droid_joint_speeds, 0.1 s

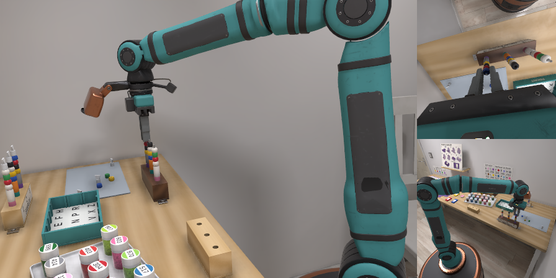R joints 63 1 101 0 77 -44, 335 -539 136, 0 0 -100, 32 95 0, 16. Base. Camera 796 363 379, -58 -77 -25, -79 62 -6

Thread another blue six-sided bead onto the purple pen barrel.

[0.00, 0.00, 0.00, 0.00, 0.00, 0.00, 0.76, 0.000, 0.000, 0.00]
